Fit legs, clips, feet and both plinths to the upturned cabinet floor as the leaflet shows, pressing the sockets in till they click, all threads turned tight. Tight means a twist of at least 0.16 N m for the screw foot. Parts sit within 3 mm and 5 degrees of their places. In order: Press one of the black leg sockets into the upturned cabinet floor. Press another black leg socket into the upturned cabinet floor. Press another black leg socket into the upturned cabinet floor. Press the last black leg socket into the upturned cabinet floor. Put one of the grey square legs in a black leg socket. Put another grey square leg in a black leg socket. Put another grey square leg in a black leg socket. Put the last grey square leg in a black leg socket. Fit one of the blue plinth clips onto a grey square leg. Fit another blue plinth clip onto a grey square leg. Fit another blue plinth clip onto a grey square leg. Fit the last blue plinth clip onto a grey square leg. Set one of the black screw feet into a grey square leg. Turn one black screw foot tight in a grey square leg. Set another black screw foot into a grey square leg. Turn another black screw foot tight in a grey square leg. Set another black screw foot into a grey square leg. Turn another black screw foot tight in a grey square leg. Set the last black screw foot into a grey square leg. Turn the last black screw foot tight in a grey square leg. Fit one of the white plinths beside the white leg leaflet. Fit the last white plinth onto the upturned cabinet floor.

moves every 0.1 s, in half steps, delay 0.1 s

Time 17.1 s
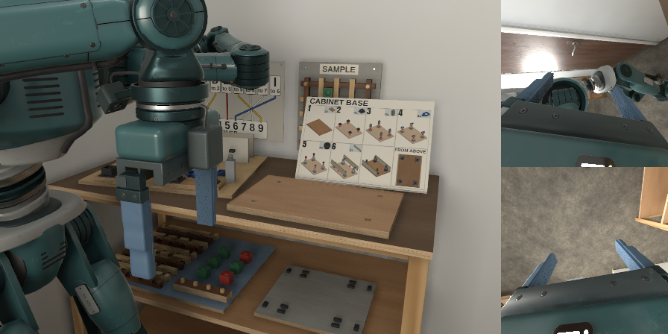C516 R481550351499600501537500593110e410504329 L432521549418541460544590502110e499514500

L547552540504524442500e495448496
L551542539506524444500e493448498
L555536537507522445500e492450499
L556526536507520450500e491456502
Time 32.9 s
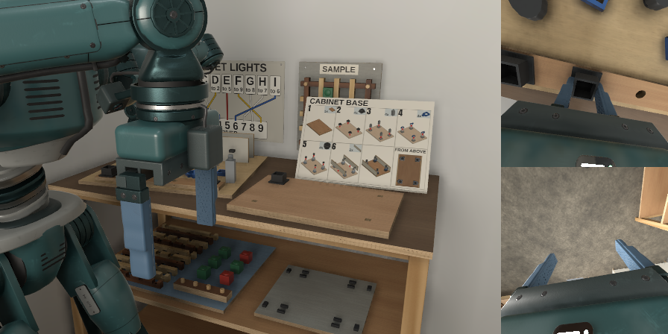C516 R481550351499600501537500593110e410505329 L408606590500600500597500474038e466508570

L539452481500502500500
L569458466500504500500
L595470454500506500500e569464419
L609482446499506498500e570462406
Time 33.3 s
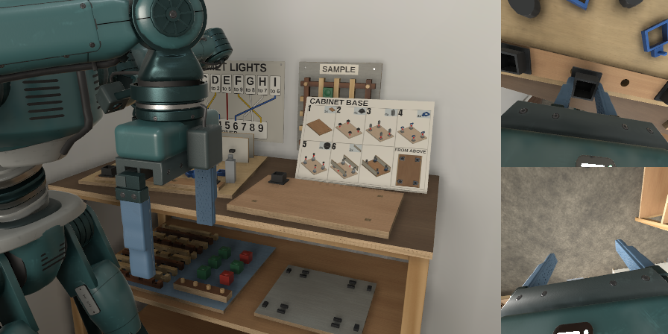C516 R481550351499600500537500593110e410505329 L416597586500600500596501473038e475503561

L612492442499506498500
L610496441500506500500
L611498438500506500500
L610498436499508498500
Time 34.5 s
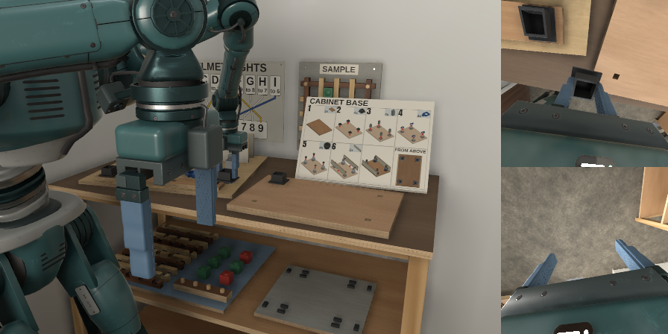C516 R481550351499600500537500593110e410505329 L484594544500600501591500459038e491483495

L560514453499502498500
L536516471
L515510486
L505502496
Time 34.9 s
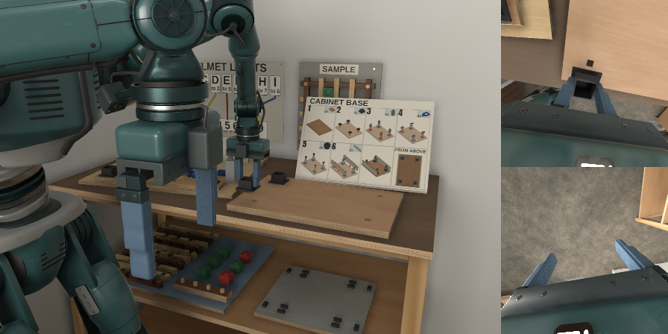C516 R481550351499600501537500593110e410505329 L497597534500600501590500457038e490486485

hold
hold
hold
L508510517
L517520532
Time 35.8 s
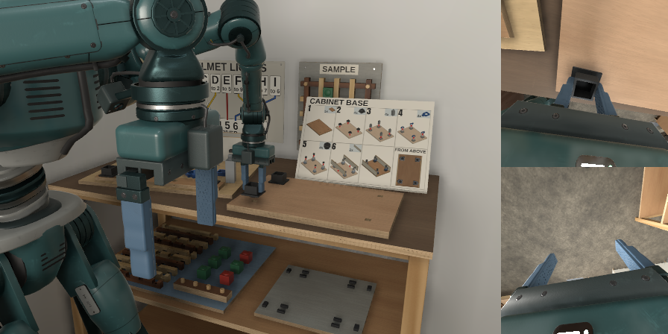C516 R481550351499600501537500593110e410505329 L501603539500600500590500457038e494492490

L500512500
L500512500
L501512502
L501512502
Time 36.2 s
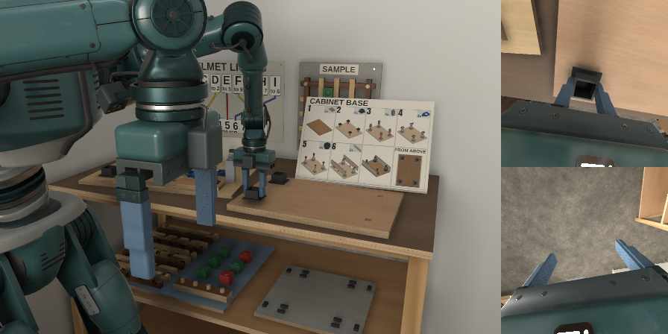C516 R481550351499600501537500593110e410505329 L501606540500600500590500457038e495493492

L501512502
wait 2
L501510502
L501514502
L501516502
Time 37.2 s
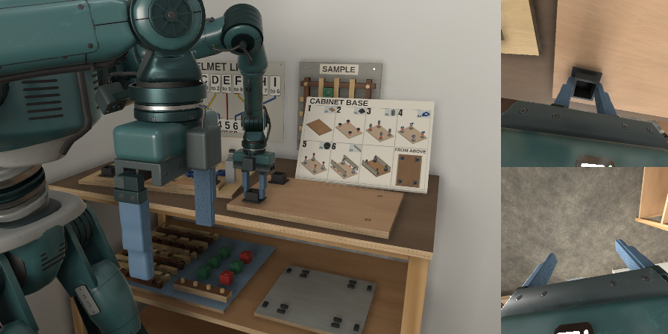C516 R481551351499600501537500593110e410505329 L501607540500600500590500457038e495495493

hold
L501504502
L501498502
hold
hold
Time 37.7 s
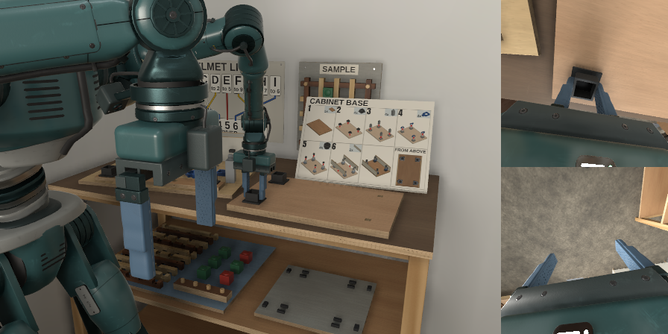C516 R481551351499600501537500593110e410505329 L501608540500600500590500457038e495495492

L501496502
hold
L501496502500498500514
hold
L500496500
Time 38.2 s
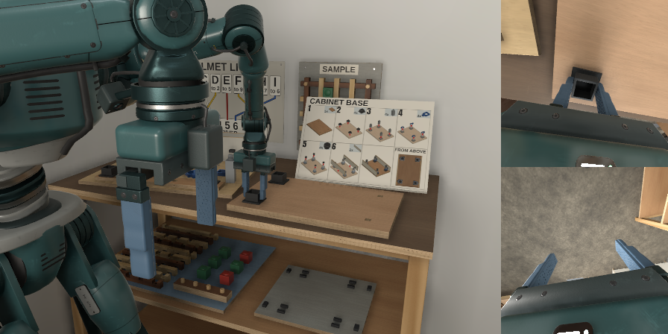C516 R481550351499600501537500593110e410505329 L502607540500600500591500458045e495495493

hold
hold
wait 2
L500476500
L495450504500500500504
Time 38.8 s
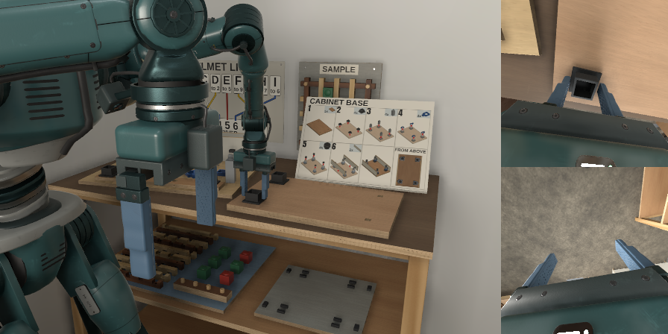C516 R481550351499600501537500593110e410505329 L501607540500600500591500458052e495494492

L477432519500498500500
L455432541500494500500
L433454564501490502500
L418484578501488502500
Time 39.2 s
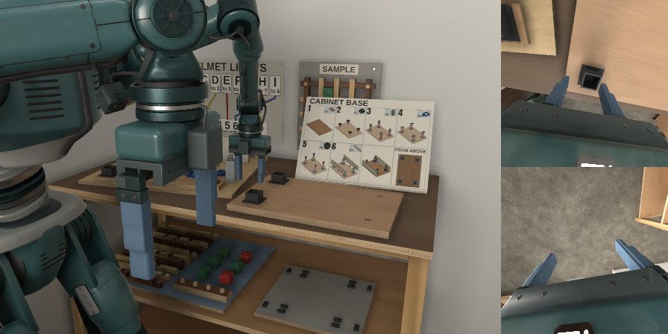C516 R481551351499600501537500593110e410505329 L497594544500600500592500460056e492485492

L412504586500488500500e507498600
L413512584500488500500e503506608
L417516579500490500500
L427514569501490502500
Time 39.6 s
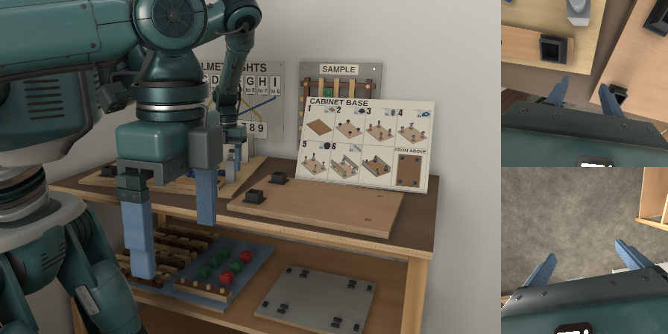C516 R481550351499600501537500593110e410505329 L479593562500600500595500468056e493484511

L447510552
L465506533
L483502518
hold
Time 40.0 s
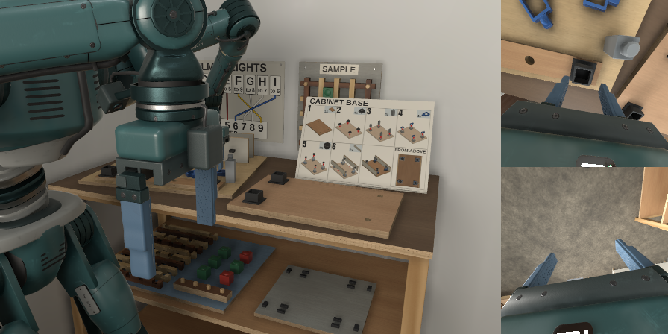C516 R481550351499600501537500593110e410505329 L467596573500600500596500472056e492488526

L500500500
hold
hold
hold
L502524499499498498500
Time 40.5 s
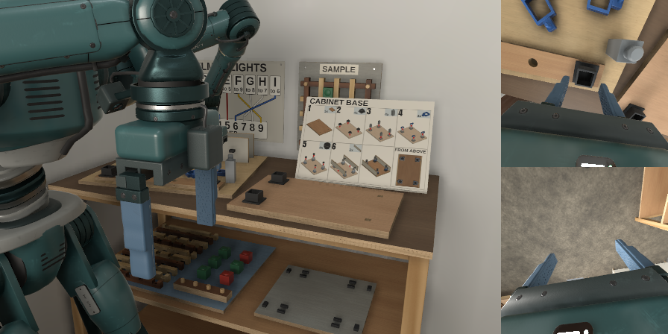C516 R481550351499600501537500593110e410505329 L466596574499600500596501472056e492488526

L503548500
L501552502500498500500
L500542500
L500524497
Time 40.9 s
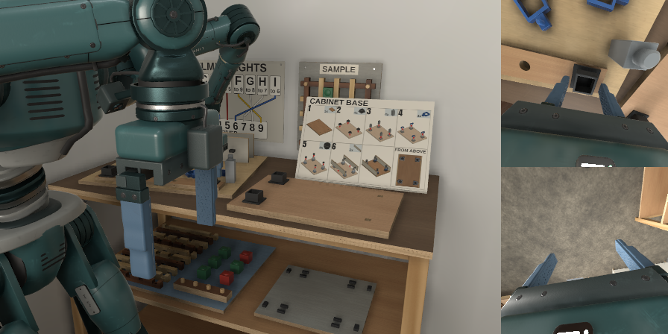C516 R481550351499600501537500593110e410505329 L466603574500600500596500474056e492493531

hold
L500500500
L500500500500500500474
L500500500
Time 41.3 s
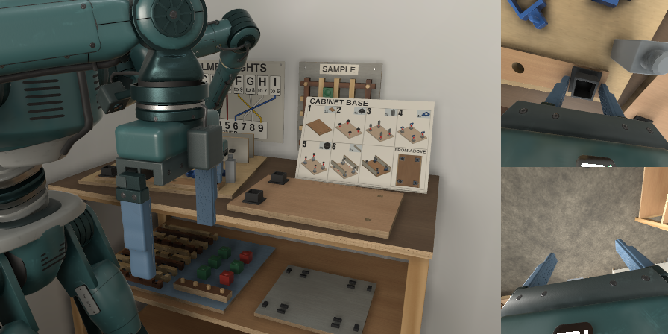C516 R481550351499600501537500593110e410505329 L466606574500600500596500474056e492494532

hold
hold
hold
hold
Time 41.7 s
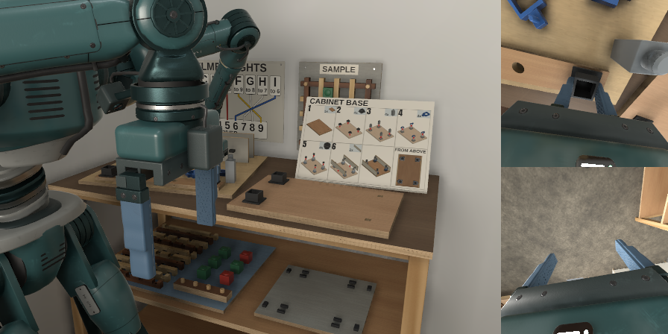C516 R481550351499600501537500593110e410505329 L466606574500600500596500474038e492494532

hold
L500500500500500500490
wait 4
L500484500
L503466498
L517460480
L532462459
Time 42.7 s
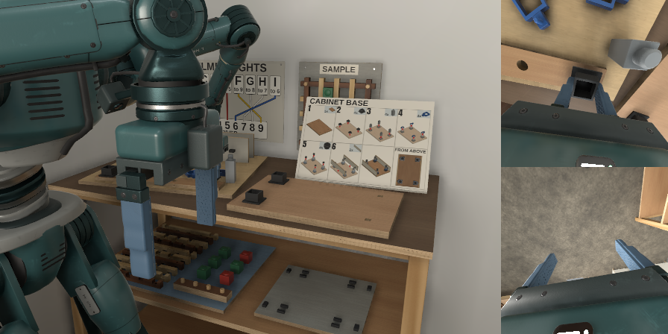C516 R481550351499600500537500593110e410505329 L467602573500600500596500474038e492492530

L546472444
L548484440
L538502454
L526514471
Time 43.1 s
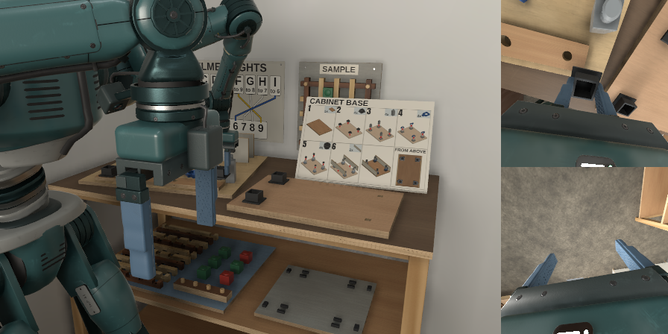C516 R481551351499600501537500593110e410505329 L476597562500600500596500474038e493486516

L512512486
hold
hold
hold
B501500500
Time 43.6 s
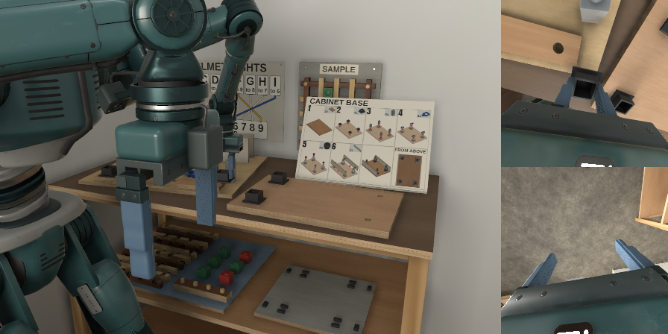C516 R481550351499600501537500593110e410505329 L478599559500600500596500474038e494487513

B507505501
B517513502
B527521503
B531525504
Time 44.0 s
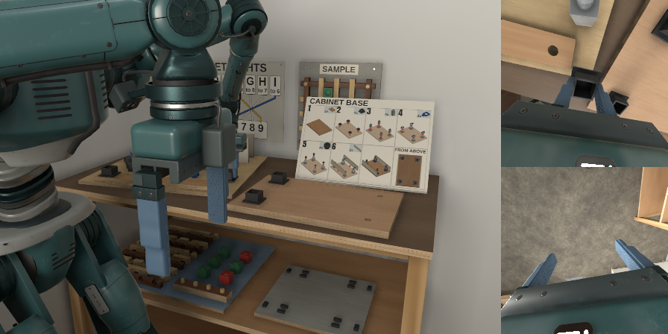C516 R486550353500600501536499593110e413505330 L483598561500600500597500474038e497487514

B529523503
B520516502
L497498500
hold
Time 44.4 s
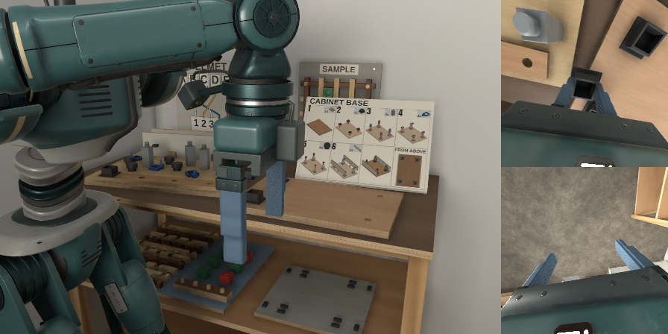C516 R501551358499600500535500593110e429505335 L496599566499600500597500475038e511487519

hold
hold
hold
hold
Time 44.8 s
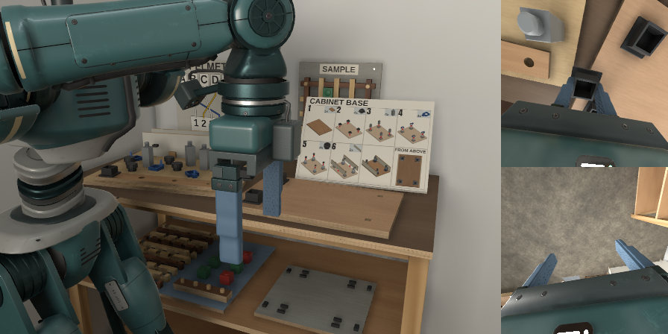C516 R500551357499600501536500593110e429505335 L495599565500600500597500475038e511487519

hold
L519500486
L545500470
L569498452500504500500
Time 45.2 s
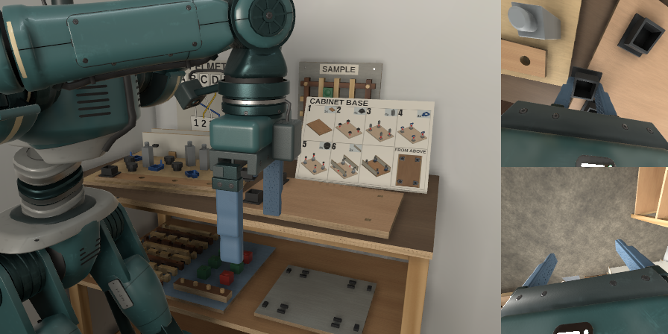C516 R500550358499600500536500593110e429505335 L498599564500600500597500475038e511487518

L585498441500506500500
L597498432500506500500
L602498429500506500500
L599498426499508498500
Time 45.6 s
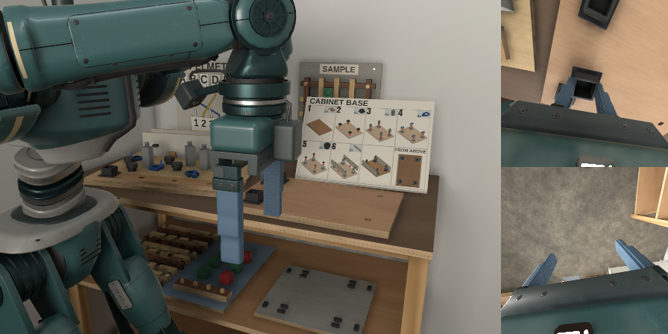C516 R500550357499600500536500593110e429505335 L516598551500600500596500471038e511487503

L597498422499508498500
L596498421500508500500
L596496418500508500500e488544429
L592498416500506500500
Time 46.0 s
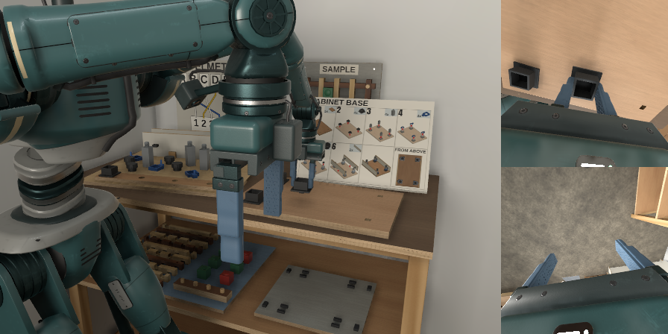C516 R500550358499600500536500593110e429505335 L537598534500600500594501465038e509492488

L588500414499506498500
L588498414499508498500
L587498412499508498500
L579498415500506500500
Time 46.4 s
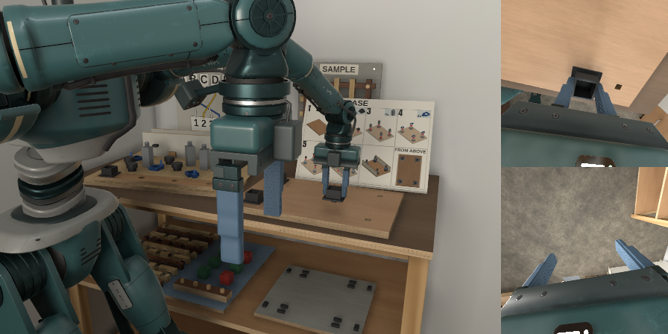C516 R500550358499600500536500593110e429505335 L556598516500600500592500460038e507501478

L571498424500504500500
L552498445
L534498465499502498500
L515500484
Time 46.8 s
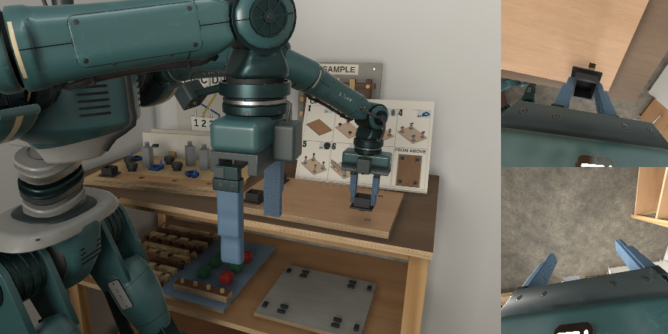C516 R500551357499600501536500593110e429505335 L569597501499600500591501458038e507508476

L505500494
L500500500
hold
hold
hold
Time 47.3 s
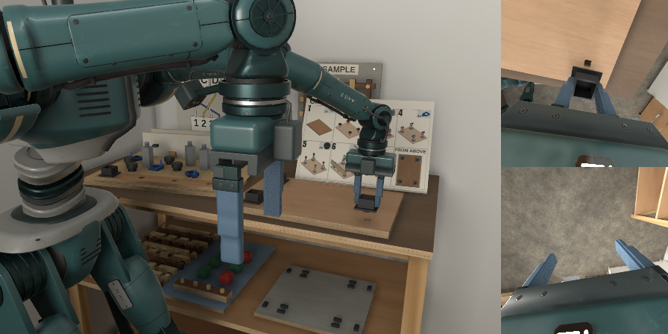C516 R500550357499600501536500593110e429505335 L571597500500600500590500457038e508509477

hold
L509510516
L514520529502498499500
L513532532
L511532522
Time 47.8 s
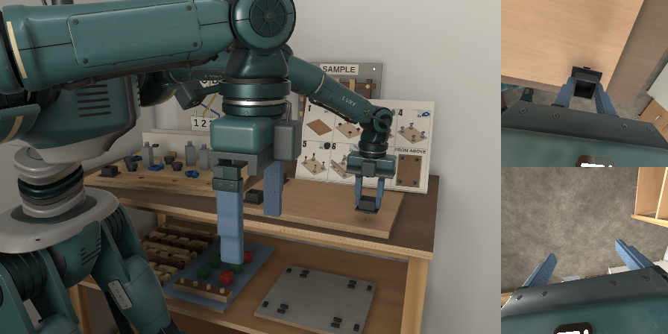C516 R500550358499600501536500593110e429505335 L573600504500600500591500458038e509512479

L505526511
L502518503
L500514500
L500512500
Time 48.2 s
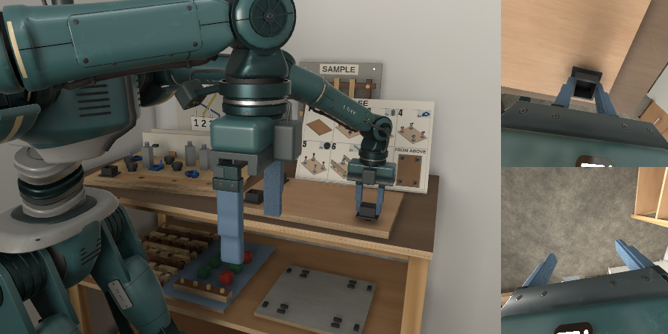C516 R500550357499600501536500593110e429505335 L574605506500600500591500458038e511516483

L500514503
L500514503
L500514503
hold
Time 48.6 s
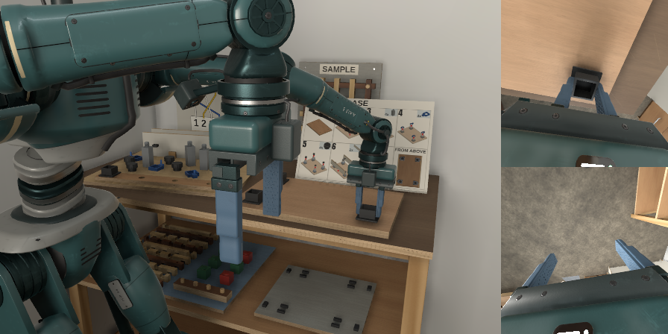C516 R500550357500600501536500593110e429505335 L574606505500600500591500458038e511517483

hold
L500516503
L500522503
L500526503
L500528503
L500526503
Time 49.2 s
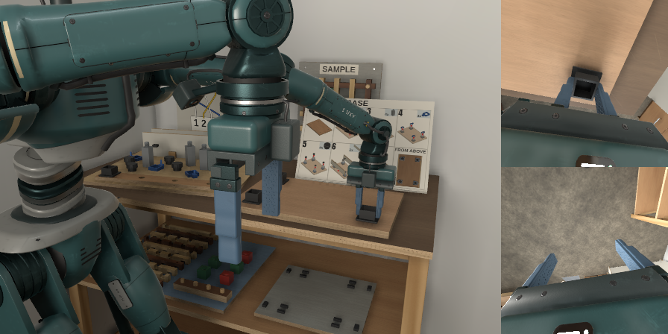C516 R500550357500600501536500593110e429505335 L574607505501600500591500458038e511518484

hold
hold
hold
L500508503
L500498503
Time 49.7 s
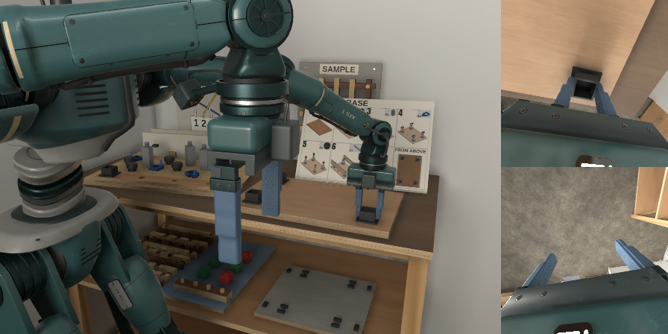C516 R500550357500600501536500593110e429505335 L574608505500600500591500458038e511519484

L500496503
hold
hold
hold
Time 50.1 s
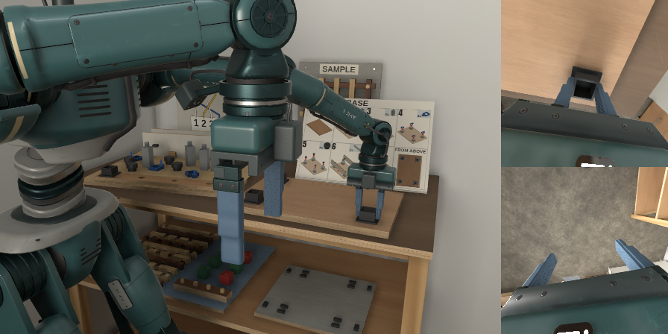C516 R500550357499600501536500593110e429505335 L574608505500600500591500458038e511518483

L500500500500500500500
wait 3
L500500500500500500514
L498498501
L498494501
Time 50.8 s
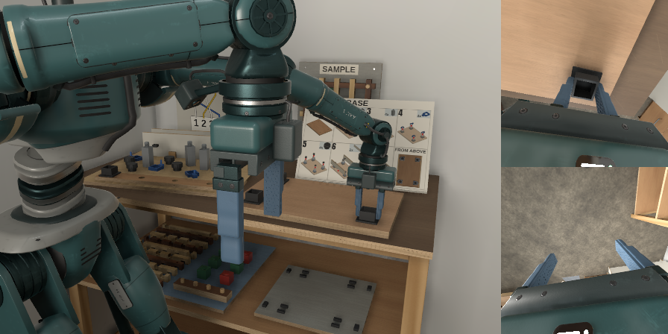C516 R500550358499600501536500593110e429505335 L574608506500600500591500458044e511518483

L500494500
hold
hold
L500474500
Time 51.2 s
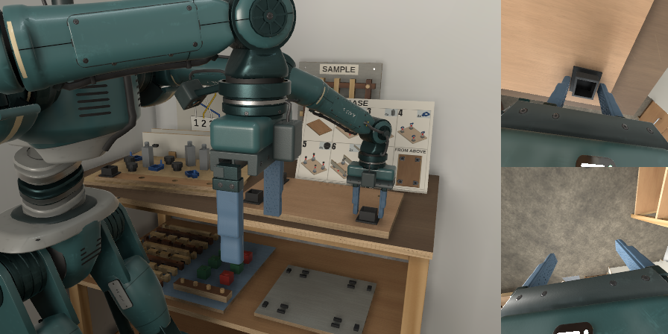C516 R500550357499600501536500593110e429505335 L574607506500600500591500458052e511517483

L496446505500500500504
L477428529
L451428555500498500500
L431448579
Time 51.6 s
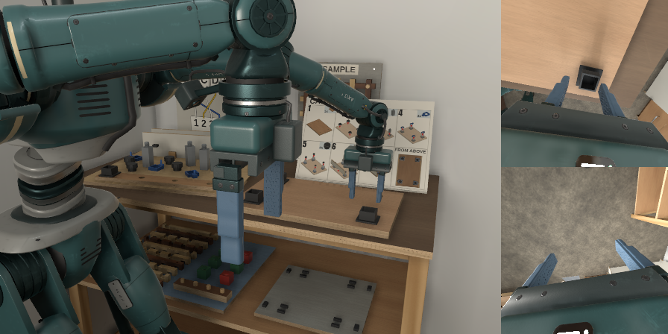C516 R500551357499600501536500593110e429505335 L570595510501600500591499458056e510510481

L418472594501496502500
L411492599
L408500598500496500500e505462534
L406504595498496501500e507462544
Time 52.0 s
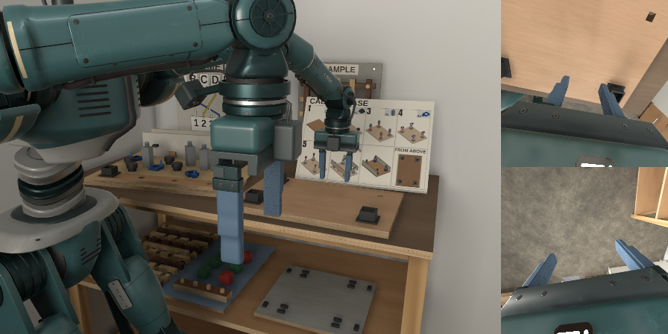C516 R500551357499600501536500593110e429505335 L553590530501600500592500460056e508498481

L404506592500496503500
L401504589501496502500
L397504587
L395504581500496500500
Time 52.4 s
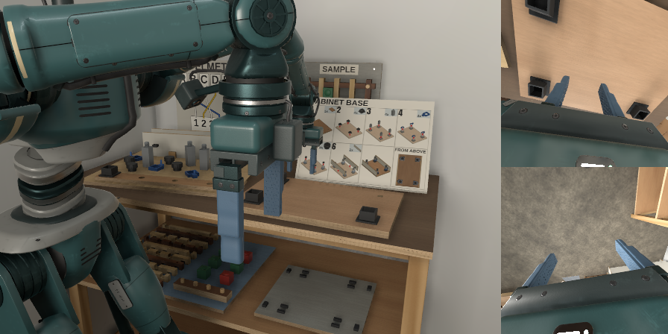C516 R500550357499600501536500593110e429505335 L532591549500600500593500463056e510491492

L391506574
L387504569501496502500
L384504564501496502500
L381504557500496500500
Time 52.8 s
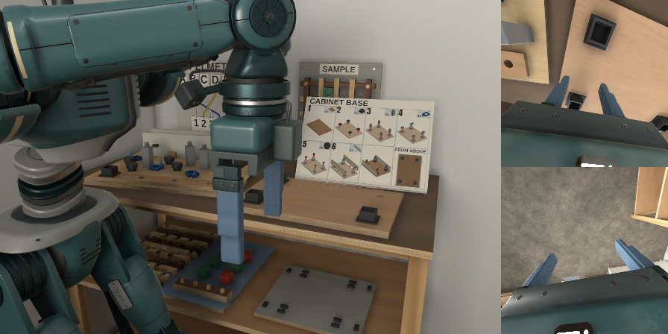C516 R500550357499600501536500593110e429505335 L508592565500600500594500466056e511487507

L376506550500496500500e491490590
L376506543e487494591
L372504538501498502500
L372504531501496502500
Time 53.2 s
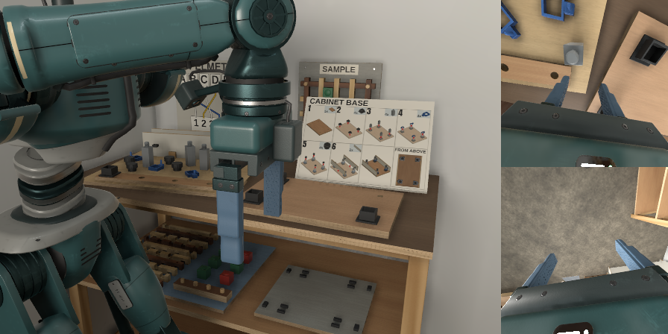C516 R500551357499600501536500593110e429505335 L482593575500600500595499468056e509486526

L370504525
L369504521500496500500
L369504516
L368504512501498502500
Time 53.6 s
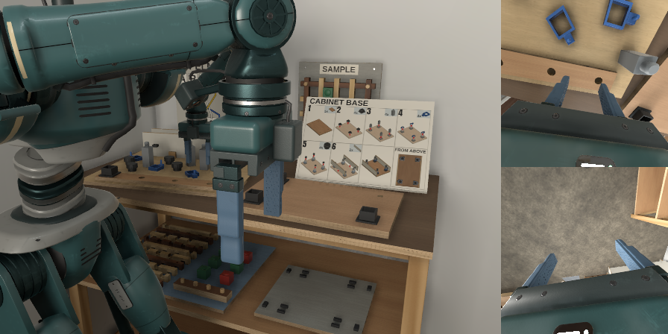C516 R500550357499600501536500593110e429505335 L454594580500600500596499472056e504490547

L368504509501496502500
L371504507
L379504506500498500500
L405504505
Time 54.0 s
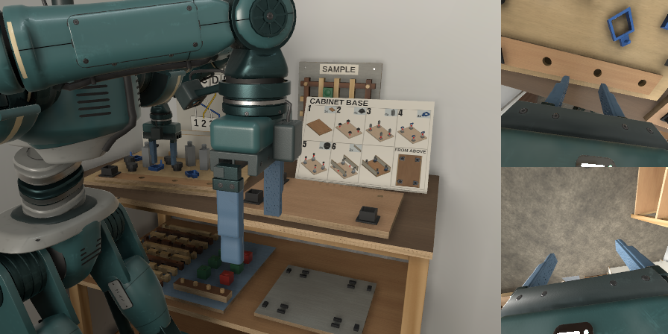C516 R500550358499600501536500593110e429505335 L426595582500600500596500474056e492501567

L434502504
L467500502
hold
hold
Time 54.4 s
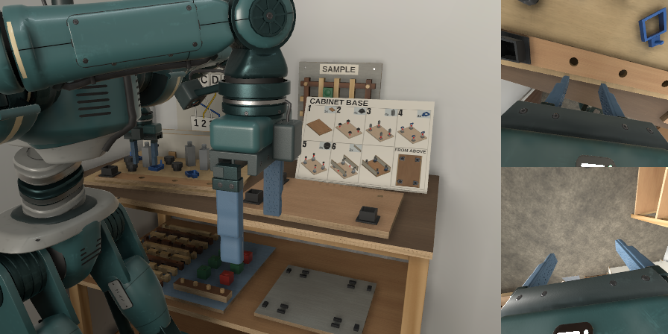C516 R500550357499600501536500593110e429505335 L414595583500600500596500474056e481507577

hold
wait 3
L503502500
hold
hold
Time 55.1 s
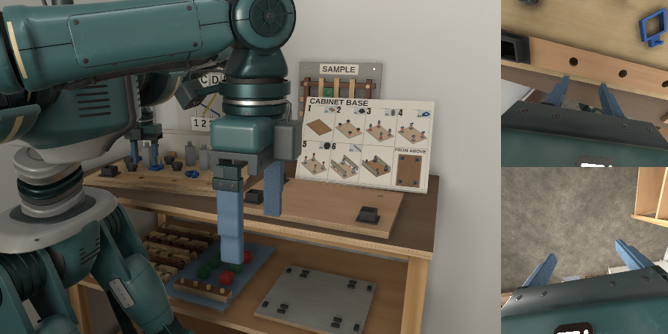C516 R500550357499600501536500593110e429505335 L415595583500600500597500474056e482507577

hold
B496500500
B485501500
B470501501
B455501501
